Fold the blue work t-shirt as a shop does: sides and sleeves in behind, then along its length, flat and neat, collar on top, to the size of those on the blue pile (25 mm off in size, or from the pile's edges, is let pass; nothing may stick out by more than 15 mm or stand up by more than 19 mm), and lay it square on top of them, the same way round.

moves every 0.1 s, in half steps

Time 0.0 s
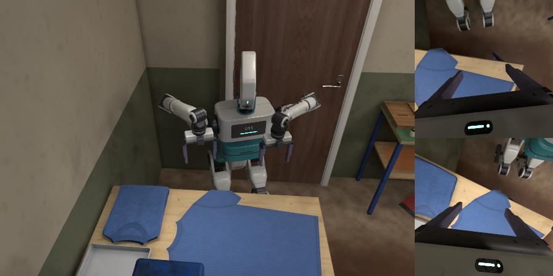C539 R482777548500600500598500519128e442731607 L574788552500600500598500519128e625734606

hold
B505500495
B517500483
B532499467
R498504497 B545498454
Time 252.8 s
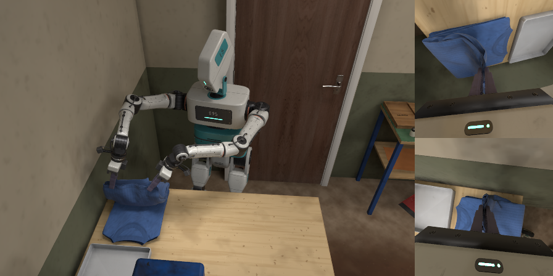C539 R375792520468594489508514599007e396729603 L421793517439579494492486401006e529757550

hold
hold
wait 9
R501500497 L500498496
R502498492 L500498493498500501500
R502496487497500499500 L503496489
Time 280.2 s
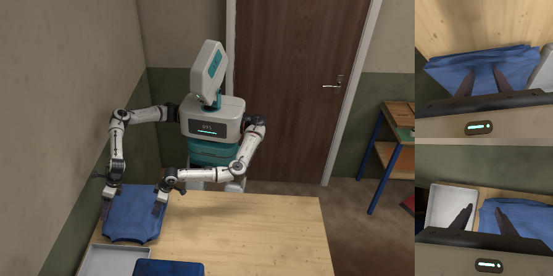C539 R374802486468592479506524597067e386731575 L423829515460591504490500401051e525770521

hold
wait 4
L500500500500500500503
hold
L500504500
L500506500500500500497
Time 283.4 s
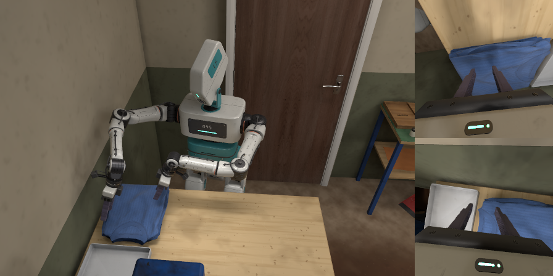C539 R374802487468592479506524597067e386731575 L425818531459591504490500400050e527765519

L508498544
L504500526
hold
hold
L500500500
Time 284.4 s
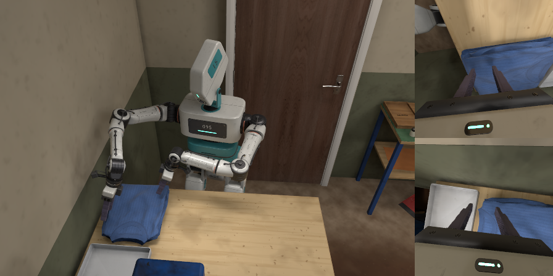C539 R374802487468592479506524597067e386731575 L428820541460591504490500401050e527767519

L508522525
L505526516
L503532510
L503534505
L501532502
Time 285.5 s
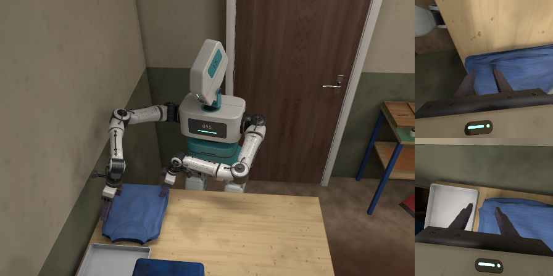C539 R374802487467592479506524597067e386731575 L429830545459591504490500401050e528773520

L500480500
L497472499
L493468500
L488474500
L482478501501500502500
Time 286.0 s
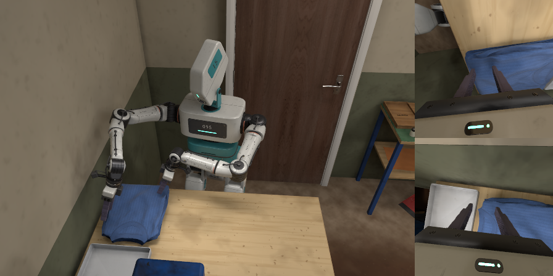C539 R374802487467592479506524597067e386731575 L427823545459591504490500401050e526769520

L469482499500500504500
L459486501500500504500
L453492502500500504500
L451498503500500504500
L453508502500500504500
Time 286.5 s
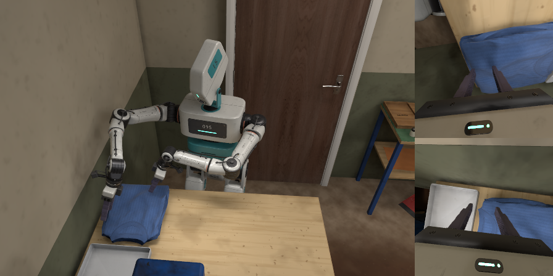C539 R374802487467592479506524597067e386731575 L415821545456590505490500401050e518768523

L455514503499500505500
L467518503499500505500
L480522502500500504500
L490528499
L495530499
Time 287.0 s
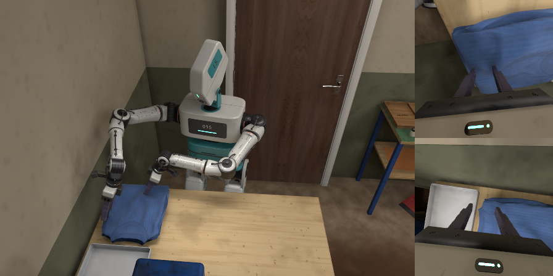C539 R374802487467592479506524597067e386731575 L409827545453588505490500401050e514771527

L498530501
L499526503
L500516500
hold
hold
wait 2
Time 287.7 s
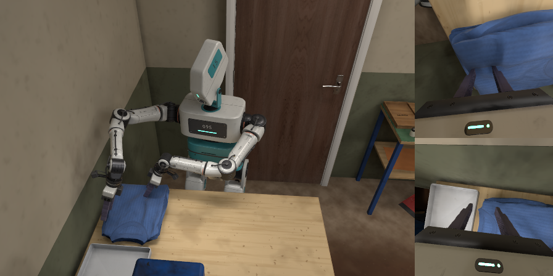C539 R374802487467592479506524597067e386731575 L408831546453588504490500401050e514774528

hold
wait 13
L502492499
L502476499e501480495
L503464498
L505460497
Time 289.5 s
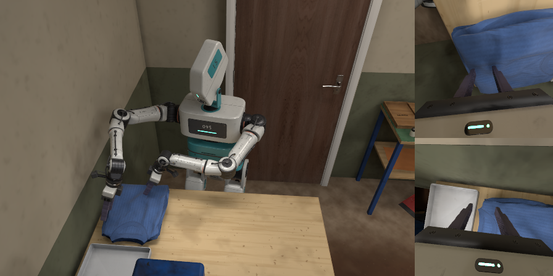C539 R374802487468592479506524597067e386731575 L409825545453588505490500401050e514771527

L509468495501500497500
L512478493500500496503
L521486485500500496500
L531490477499500494506
L541492467499500491500
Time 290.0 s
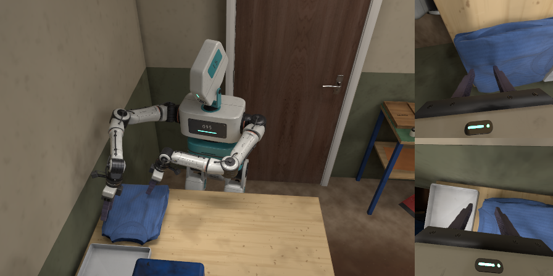C539 R374802487468592479506524597067e386731575 L415820541457590504490500401056e516767524

L547492461499500491503
L554494457499500491500
L558496457499500491500
L555498459499500491500
L551500461499500491500e535488484
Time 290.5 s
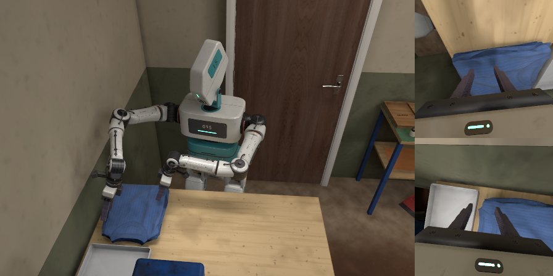C539 R374802487468592479506524597067e386731575 L429819530465593504490500401059e526766519

L550508463499500491500
L552518467498500489500
L547526473500500488500
L536532479500500488500
L522536487
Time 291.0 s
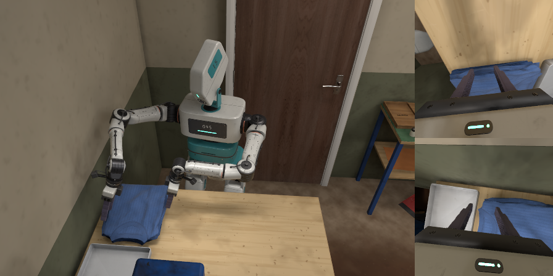C539 R374802487468592479506524597067e386731575 L441825522473596503490501401059e534766516

L510536494498500497500
L503538498
L502540499
L502540499
L499534498
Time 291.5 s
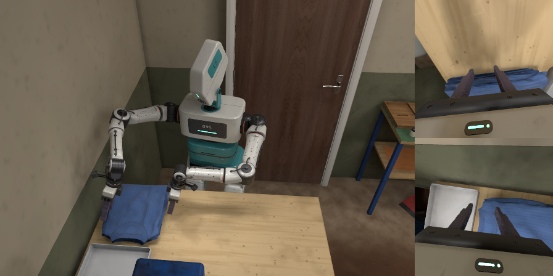C539 R374802487467592479506524597067e386731575 L442836521474597503490500401059e535771517

L500520500
hold
hold
L496498500
L491498501
L489496502
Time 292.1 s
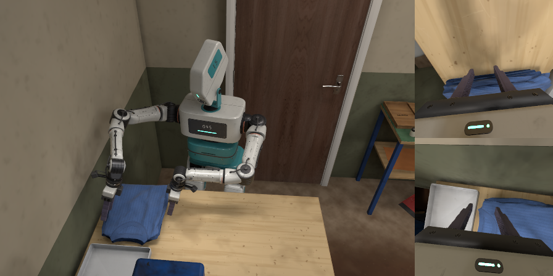C539 R374802487467592479506524597067e386731575 L441837521474597502490500401059e534772517

L489494502
L488494500
L488494500
L489492502
L489492502
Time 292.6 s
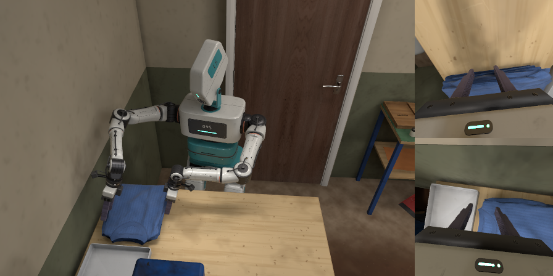C539 R374802487467592479506524597067e386731575 L438835522474597502490500401059e531771518

L491492501e491488501
L491492501
L491492501
L493492500
L496496500
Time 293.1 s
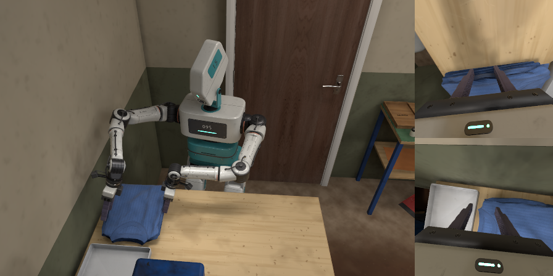C539 R374802487467592479506524597067e386731575 L436833522474597502490500401059e528769519

hold
L500500500
hold
hold
L513498499
L527496498
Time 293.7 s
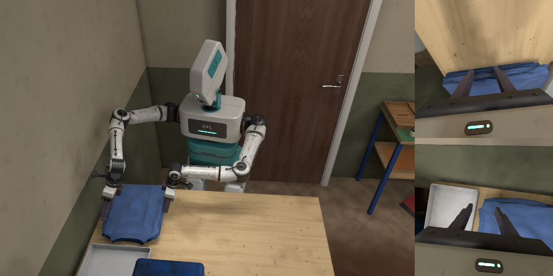C539 R374802487468592479506524597067e386731575 L438833522474597502490500401059e529769518

L527490495
L520484495
L516470495
L512458497
L508454498501500502500
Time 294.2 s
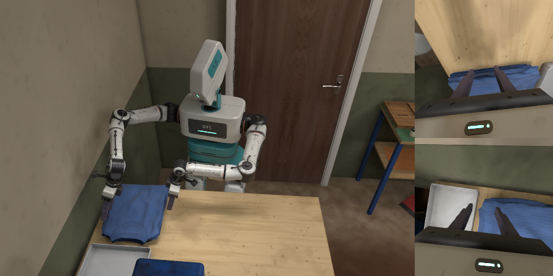C539 R374802487468592479506524597067e386731575 L443825521474596502490500401059e535766516

L502454496502500503500
L498456497501500506500
L494460497501500509500
L492462498502500511500
L490464499502500511500
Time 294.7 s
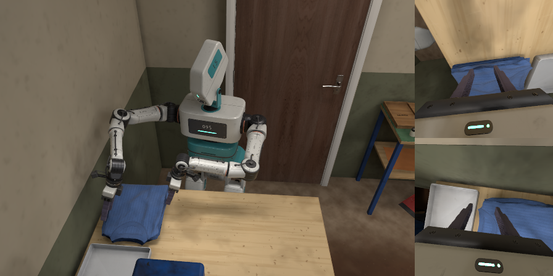C539 R374802487468592479506524597067e386731575 L441814520466594503490500400059e538763515

L489468497501500509500e503488498
L489474497501500506500e502488499
L492486498e500494500
L497496499e500498500
Le500500500
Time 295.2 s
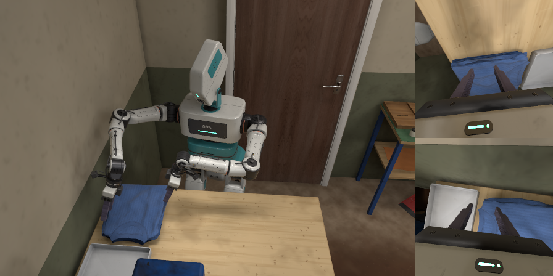C539 R374802487468592479506524597067e386731575 L440809519463593504490500400059e538761515

hold
B499500500
B491500500
B476500500
B461500500
L501496506498500501500 B452500500
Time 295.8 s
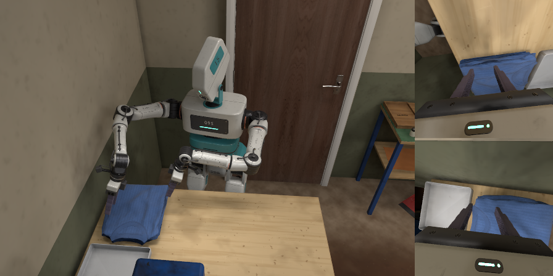C539 R377802498468592479506524597067e388731584 L443809531463593504490501401059e541761524

B449500500
B453500500
B464500501
B479500501
hold
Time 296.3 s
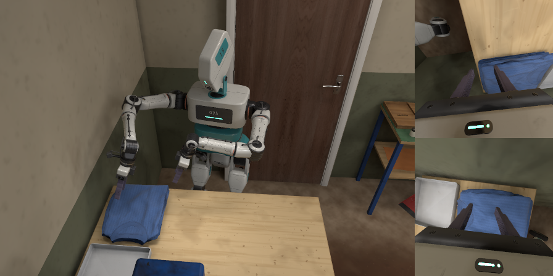C539 R383801517467592479506524597067e394731605 L449809550463593503490500400059e548761545

hold
hold
hold
hold
hold
hold
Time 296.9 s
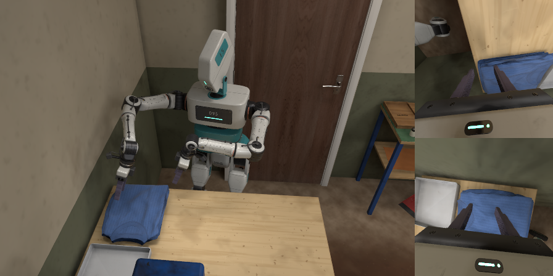C539 R383802516468592479506524597067e394731604 L448809549463593504490500400059e547761545

R496504514503500501495
R492506526504502500490
R488510535507502500500
R487514538507502500491
R487518540510502501500
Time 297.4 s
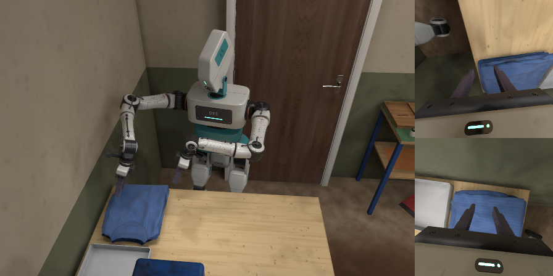C539 R380804523467593483507520598052e391732608 L448809549463593504490500400059e547761545

R486520543510502501496
R486526543510502501500
R487528540512502500496
R488532539512502500500
R487532538512502500500
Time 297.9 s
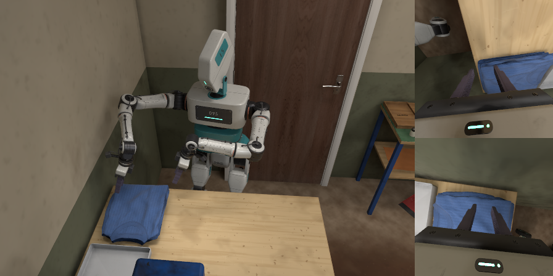C539 R377811534466594493508510599044e388734612 L448809549463593504490500400059e547761545

R488534535512502500500
R489534532510502501496
R490538527510502501500e492522502
R491540524507500500500
R495540515504500500500
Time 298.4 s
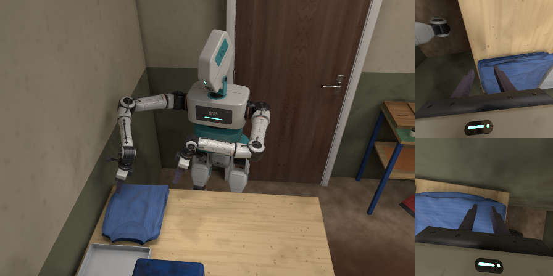C539 R374821543466594502510501600040e385739613 L449809549463593504490500400059e547761545

R499536505
R500532500
R499528498
R500518500
hold
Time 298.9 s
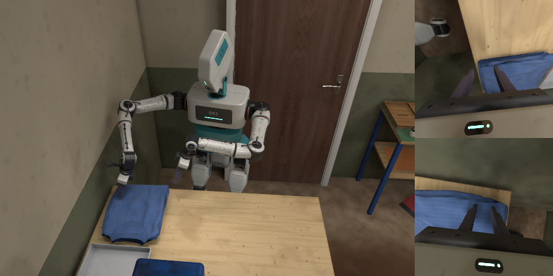C539 R373829543466594503510500600040e385742612 L448809549463593504490500400059e547761545

hold
hold
R500504500
R500510500
R500514500e497514499
R500514500e496520500
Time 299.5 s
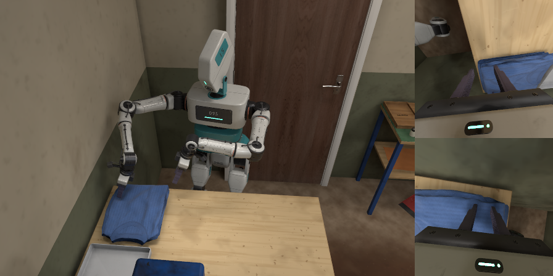C539 R374831543466594503510500600040e385744612 L449809549463593504490500400059e547761545

hold
hold
hold
R500496500 L498506492500500504507
R500484500 L497512483502500511514
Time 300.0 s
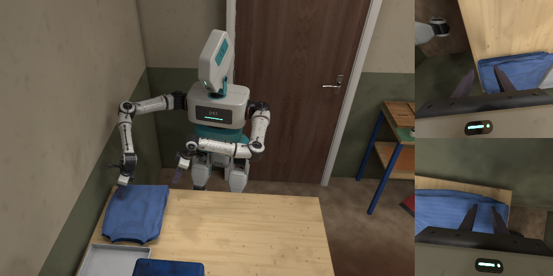C539 R374830543466594503510500600040e384745612 L448810549461592504490500400059e548762545

R497474499 L498516478502500515500
R497470499 L497518476500500516523
R497470499 L496522477501500518500
R495472496500500500503 L495524475502500520533
R491476489 L495526473503500521500
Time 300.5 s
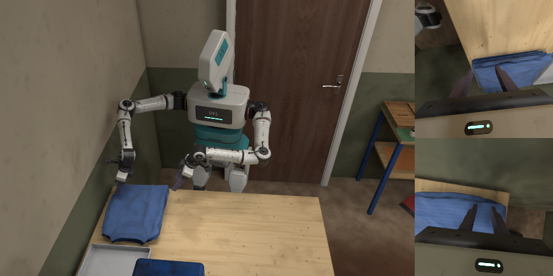C539 R373823543466594503510500600040e384742613 L447815542447585505490500400078e557771544

R485478483501500502510 L495528473502500522523
R476482475502500503500 L496532474502500522500
R471484471500500504515 L496532474502500522509
R470490469 L498534473503498521500
R472494468499500503504 L498534478502500520508
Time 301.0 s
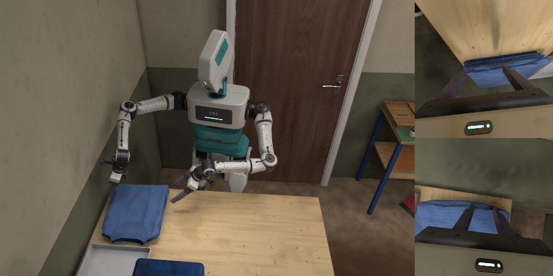C539 R366818536464593504510500600055e388742608 L446824535431572507490500400110e566783547

R474498471 L498534480500500516500
R476502475499500503504 L498534480500500516506
R478506478 L497532483502500515500
R482508478 L501532486501498513504
R484510481 L500526488500498512500
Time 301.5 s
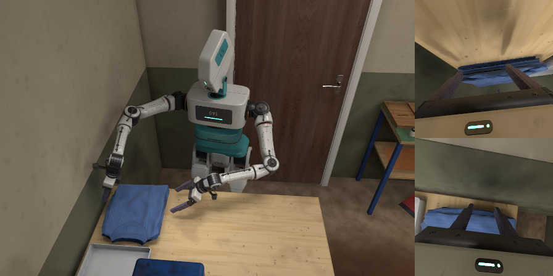C539 R360819529463593504510500599063e393746601 L446833530421561508490500400128e569793552

R486510485 L499522491502500511500
R490506492 L497512495
R498502497500500500503 L499504498
hold
hold
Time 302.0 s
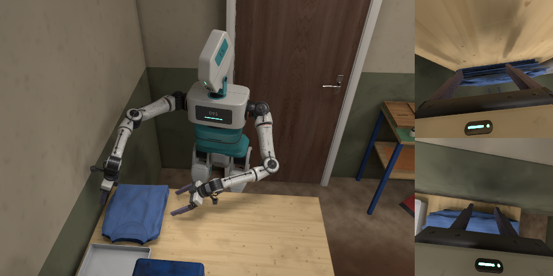C539 R358820527463593504510500599063e395748598 L446836529418557508490500400128e570796554

hold
hold
hold
R496506493500500500503
R492514486500500500508
R493524481
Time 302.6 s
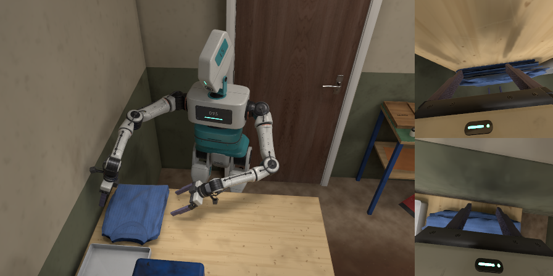C539 R358822526463593504510500599074e397750596 L446836529418557508490500400128e570796554

R493528481
R494530485
R497532490
R498534492
R499534494
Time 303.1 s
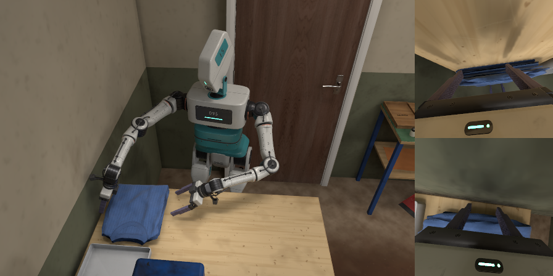C539 R356830522463593504510500599074e403757591 L446836529419557508490500400128e570796554

R501530497
R499524498
hold
R500504500
hold
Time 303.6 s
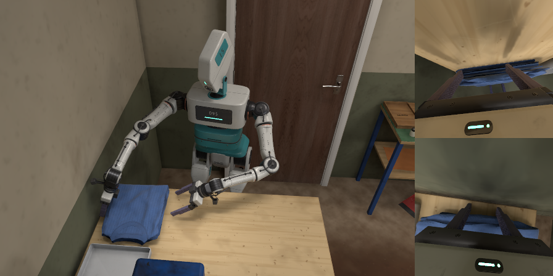C539 R356836522463593504510500599074e405761590 L446836529418557508490500400128e570796554

hold
R502496499
R504492500
R506490499
R504490500
